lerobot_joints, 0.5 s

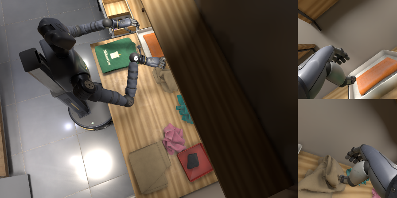R joints 42 22 -40 111 -16 -99 56, 622 -199 960, 43 -23 -87, 77 -41 49, 52, tips 15 14 124, 21 80 125, 4 80 125, -13 81 121, -27 83 110. L joints 20 36 -19 120 23 -43 22, 600 173 961, 65 -24 -72, -68 25 -69, 52, tips 15 -13 125, 21 -80 125, 4 -81 125, -13 -81 122, -28 -83 110. Torso joints 632. Base. Camera 169 -710 2136, 21 25 -95, 88 -46 7
{"right_j1.pos": 42.5, "right_j2.pos": 21.6, "right_j3.pos": -39.6, "right_j4.pos": 110.7, "right_j5.pos": -16.2, "right_j6.pos": -98.6, "right_j7.pos": 56.0, "right_grip.pos": 54, "right_thumb_x.pos": 14.8, "right_thumb_y.pos": 13.5, "right_thumb_z.pos": 124.0, "right_index_x.pos": 21.1, "right_index_y.pos": 80.1, "right_index_z.pos": 125.1, "right_middle_x.pos": 3.8, "right_middle_y.pos": 80.3, "right_middle_z.pos": 125.0, "right_ring_x.pos": -12.6, "right_ring_y.pos": 80.6, "right_ring_z.pos": 121.5, "right_little_x.pos": -27.1, "right_little_y.pos": 82.8, "right_little_z.pos": 109.5, "left_j1.pos": 20.2, "left_j2.pos": 36.0, "left_j3.pos": -18.9, "left_j4.pos": 119.9, "left_j5.pos": 22.5, "left_j6.pos": -42.8, "left_j7.pos": 21.8, "left_grip.pos": 54, "left_thumb_x.pos": 15.2, "left_thumb_y.pos": -13.4, "left_thumb_z.pos": 124.5, "left_index_x.pos": 21.2, "left_index_y.pos": -80.1, "left_index_z.pos": 125.3, "left_middle_x.pos": 3.7, "left_middle_y.pos": -80.5, "left_middle_z.pos": 125.1, "left_ring_x.pos": -12.7, "left_ring_y.pos": -80.7, "left_ring_z.pos": 121.5, "left_little_x.pos": -27.8, "left_little_y.pos": -83.2, "left_little_z.pos": 109.7, "t1.pos": 632.0, "forward.pos": 0.0, "left.pos": 0.0, "turn_left.pos": 0.0}

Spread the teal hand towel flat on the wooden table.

{"right_j1.pos": 41.6, "right_j2.pos": 23.8, "right_j3.pos": -37.9, "right_j4.pos": 111.7, "right_j5.pos": -16.5, "right_j6.pos": -99.1, "right_j7.pos": 55.9, "right_grip.pos": 54, "right_thumb_x.pos": 15.0, "right_thumb_y.pos": 13.8, "right_thumb_z.pos": 124.0, "right_index_x.pos": 21.1, "right_index_y.pos": 79.8, "right_index_z.pos": 125.1, "right_middle_x.pos": 3.8, "right_middle_y.pos": 79.8, "right_middle_z.pos": 125.0, "right_ring_x.pos": -12.5, "right_ring_y.pos": 80.3, "right_ring_z.pos": 121.5, "right_little_x.pos": -27.1, "right_little_y.pos": 82.5, "right_little_z.pos": 109.5, "left_j1.pos": 18.6, "left_j2.pos": 35.3, "left_j3.pos": -18.4, "left_j4.pos": 121.3, "left_j5.pos": 20.8, "left_j6.pos": -41.8, "left_j7.pos": 21.9, "left_grip.pos": 54, "left_thumb_x.pos": 15.3, "left_thumb_y.pos": -13.7, "left_thumb_z.pos": 124.5, "left_index_x.pos": 21.2, "left_index_y.pos": -79.8, "left_index_z.pos": 125.3, "left_middle_x.pos": 3.7, "left_middle_y.pos": -80.6, "left_middle_z.pos": 125.0, "left_ring_x.pos": -12.6, "left_ring_y.pos": -80.0, "left_ring_z.pos": 121.6, "left_little_x.pos": -27.8, "left_little_y.pos": -83.4, "left_little_z.pos": 109.6, "t1.pos": 632.0, "forward.pos": 0.0, "left.pos": 0.0, "turn_left.pos": 0.0}
